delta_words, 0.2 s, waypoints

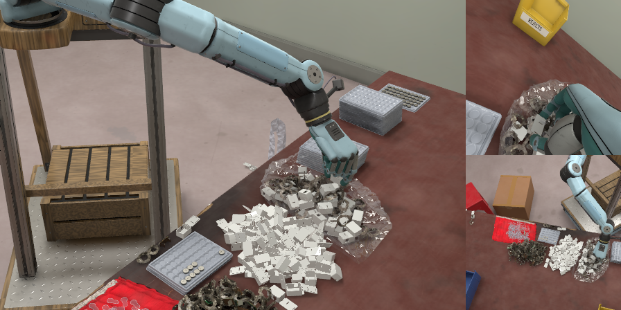R 247 847 1168, 0 100 1, 70 0 -71, 14, tips 15 26 124, 15 65 125, 6 45 63, -10 43 56, -22 42 51. Camera 901, 1 56 83, 100 -1 0

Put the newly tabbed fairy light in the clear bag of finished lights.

R right 2 down 5 near 3 close 14t501511497i501489497m500500500r500500500l500500500
